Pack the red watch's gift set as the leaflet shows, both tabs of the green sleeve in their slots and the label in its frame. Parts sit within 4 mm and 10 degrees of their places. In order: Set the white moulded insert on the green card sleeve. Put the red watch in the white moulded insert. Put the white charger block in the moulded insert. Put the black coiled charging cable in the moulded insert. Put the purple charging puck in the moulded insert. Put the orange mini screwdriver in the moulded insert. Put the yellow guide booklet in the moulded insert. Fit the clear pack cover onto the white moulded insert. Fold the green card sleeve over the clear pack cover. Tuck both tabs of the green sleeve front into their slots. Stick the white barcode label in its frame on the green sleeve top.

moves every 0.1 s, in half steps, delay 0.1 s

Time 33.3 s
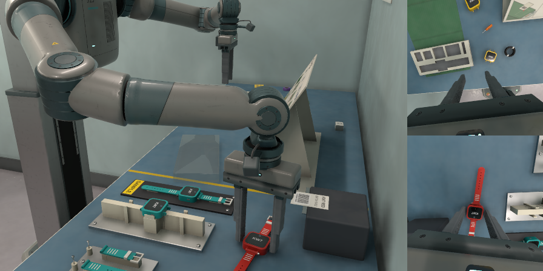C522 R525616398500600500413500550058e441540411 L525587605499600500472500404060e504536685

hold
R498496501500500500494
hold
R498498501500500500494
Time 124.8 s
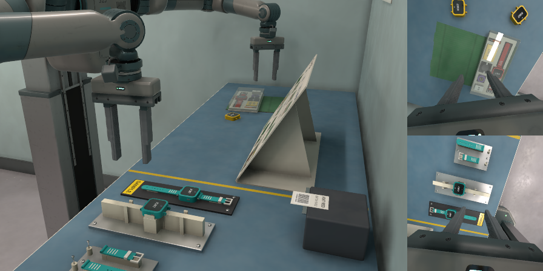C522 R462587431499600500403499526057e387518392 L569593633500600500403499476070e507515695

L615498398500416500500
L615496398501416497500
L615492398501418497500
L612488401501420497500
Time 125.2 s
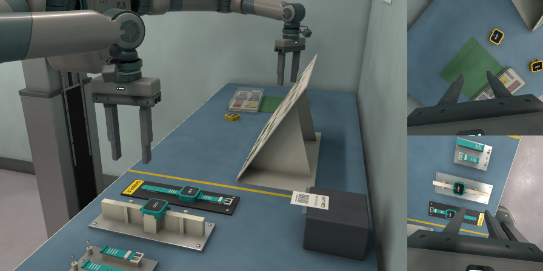C522 R462587431499600500403499526057e387518392 L588593616499600500424499435070e525515677

L604486407499424498500
L592486420499428498500
L571490439501434497500e544498399
L551492458501442497500e531496423
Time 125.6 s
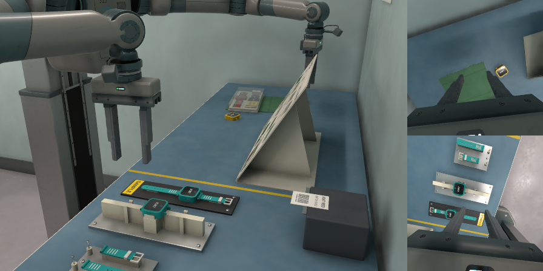C522 R462587431499600500403499526057e386518392 L605591601499600499458499409070e537516656

L528496475501460497500
L513498489
hold
hold
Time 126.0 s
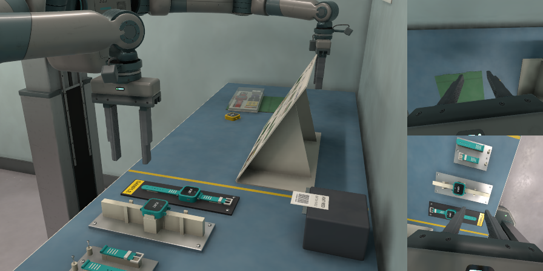C522 R462587431499600500403499526057e386518392 L610590597500600500479500402070e541516646

hold
hold
hold
hold
L497498504
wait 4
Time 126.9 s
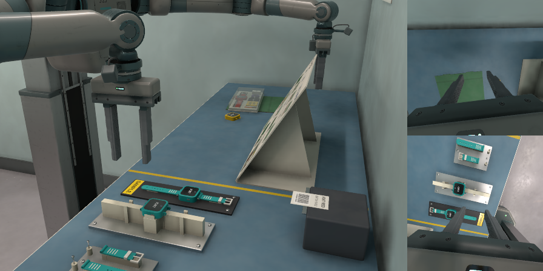C522 R462587431499600500403499526057e386518392 L610590597500600500479500402070e541516647

B500504500
B502513499
B503522498
B503521498
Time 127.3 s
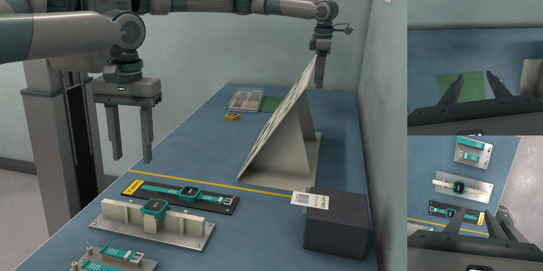C522 R462587433500600501403500526057e387518394 L611590599500600500479500402070e542516648

L502504508
hold
hold
hold
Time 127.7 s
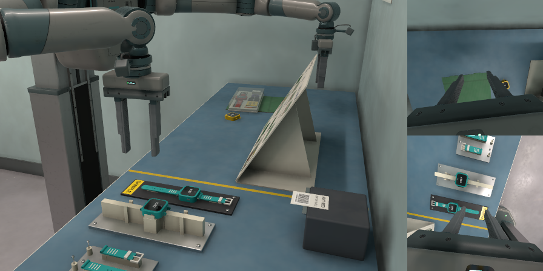C522 R465586439499600500403499526057e389518399 L614591604500600499479499402070e545516653

hold
hold
hold
hold
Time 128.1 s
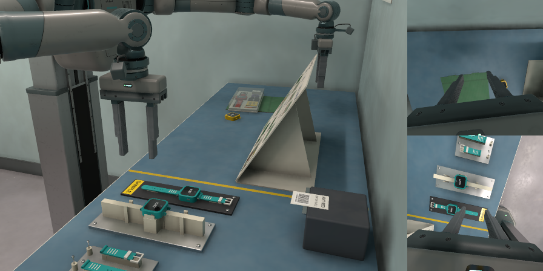C522 R464587438499600500403499526057e389518398 L614591603500600500479500402070e545516652

hold
R510500526504500498540 L497522499
R525500557508500498540 L498550501
R547500597513500496540 L499582503500498500500
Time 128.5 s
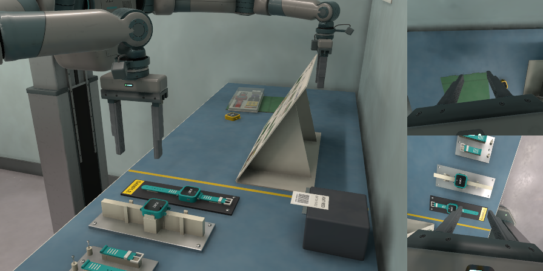C522 R465587439500600501403500526092e389518399 L614592603500600500479500402070e545516653

R564502622515500495530 L500596504
R574504640517500494500 L499588503
R578506647518500496500e649552514 L496566502
R574508653518500496500 L498536501
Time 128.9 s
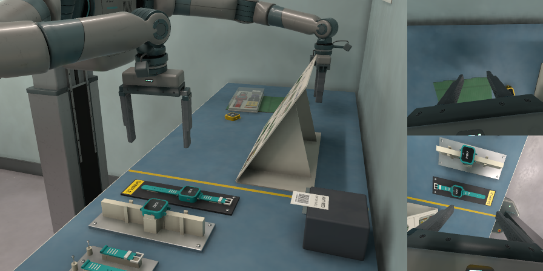C522 R476587458502600509403500526127e405524398 L614607603500600500480500402070e545523651

R571510655520498495500 L496516502
R563512658521498492500 L498504501
R560514660521500492500
R560514660522500494500e628558558
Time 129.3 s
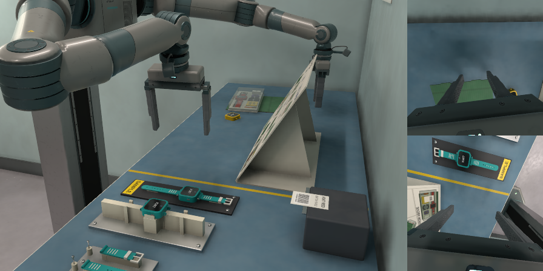C522 R487589483505598520403500526127e429533403 L614610603500600500480500402070e544526650

R563514658523500493500e622560568
R567514656523500493500e615556573
R571512655523500493500
R571508655523500493500
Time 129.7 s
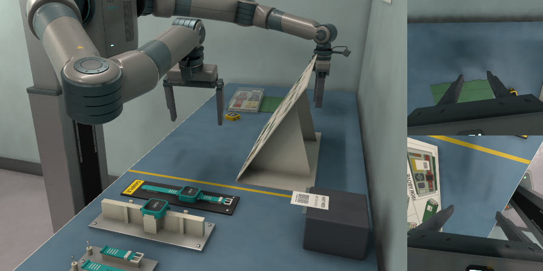C522 R498592509508595531403499526127e450543414 L614610603500600500480500402070e544526650

R571504655523500493500
R571500655522500491500
R571498655522500491500
R571498655522500491500
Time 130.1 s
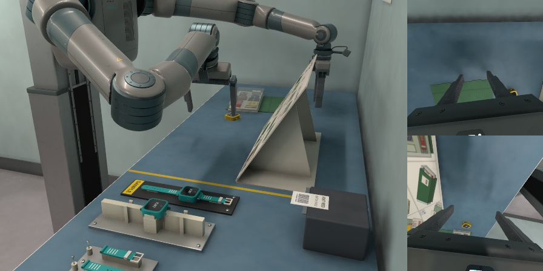C522 R509593535510590543403499525127e467552429 L614610603500600500480500402070e544526651

R572498654522500491500
R571498652522500491500
R571498652521500492500e561532613
R571498652521500492500
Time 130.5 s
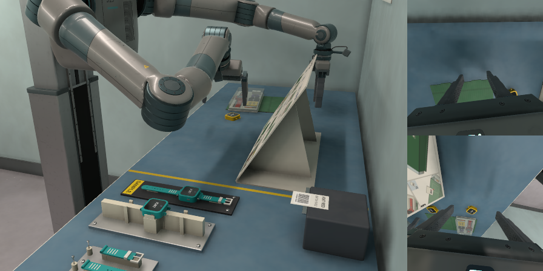C522 R521593560513584553403499525127e479559447 L614610603500600500480500402070e544526651

R571496652519500493500
R571500652519502493500
R570504648517502494500
R565524633517502494500
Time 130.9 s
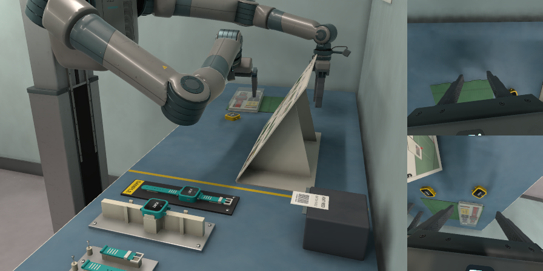C522 R532593585515577562403499525127e489563466 L614610603500600500480500402070e544526651

R554544612515500495500
R538558573513500494500
R520558537
R507542510
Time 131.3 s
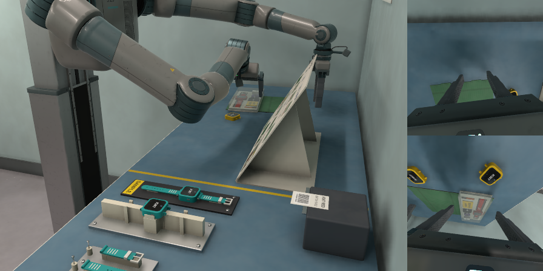C522 R541600604516572568403499524127e491568483 L614610603500600500480500402070e544526651

R501524497
hold
hold
hold
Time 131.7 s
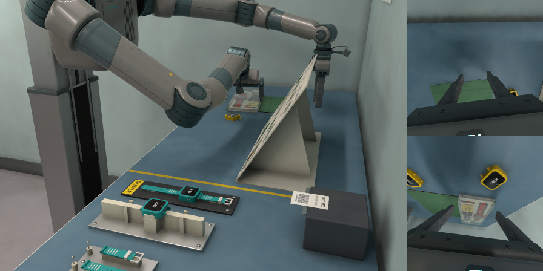C522 R541604604517571568403500525127e489571484 L614610603500600500480500402070e544526650

hold
hold
R497498499
L496496497
R496498497
L496494497
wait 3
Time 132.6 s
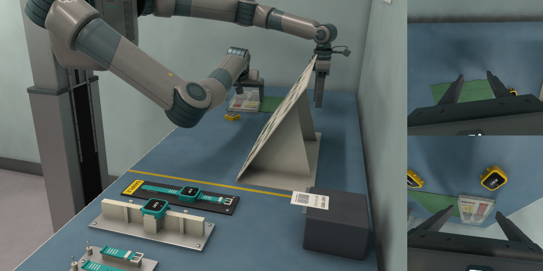C522 R541604604518571568403500525127e489572484 L614610603500600500480500402070e544526650

hold
R496514497500502500500 L496508500
R498532496 L494518501
R498544496501502502500 L492526502
R498544496 L489526501
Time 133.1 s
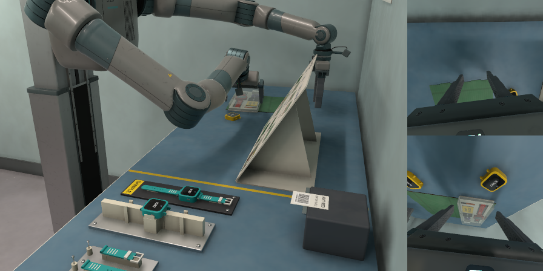C522 R541606603518571568403500525127e488573484 L614611603500600500480500402070e544526651

R497534499 L489522501
R497524499500500500460 L491518500
R496514500500500500460 L494514501
R497504499499500498460 L494512501
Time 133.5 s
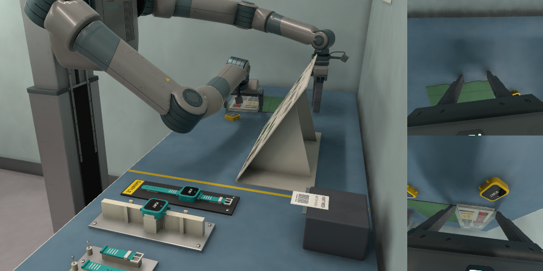C522 R541613603518571568403499526127e486576484 L613616603500600500480500402070e544529651

R497502499499500498490 L496510500e504502489
R497502499499500498490 L496508500
R497506499497500499490
R497508499496500500500 L497504499
